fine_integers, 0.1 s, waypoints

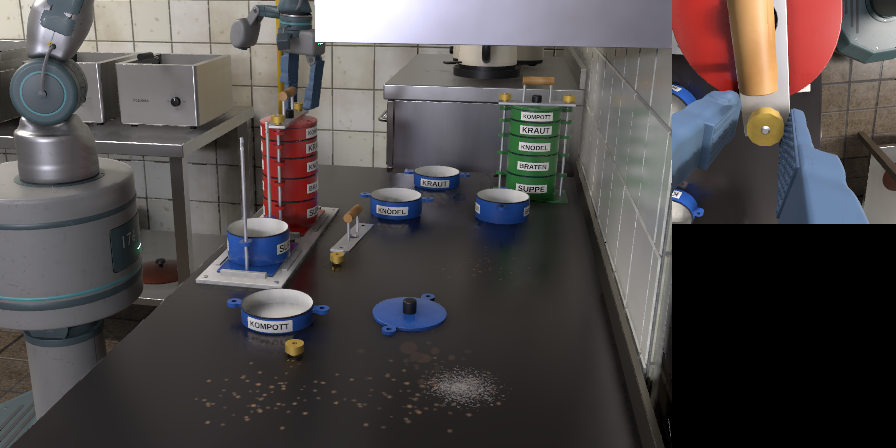R 482 131 239, -6 3 -100, -90 43 7, 33. Base. Camera 770 -1426 505, -12 94 -32, 99 13 0
48190,13128,23885,16546,-26259,-914,3300,0,0,0

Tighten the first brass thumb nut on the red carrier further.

48097,12144,23870,25055,-17990,-673,3299,-21,101,1
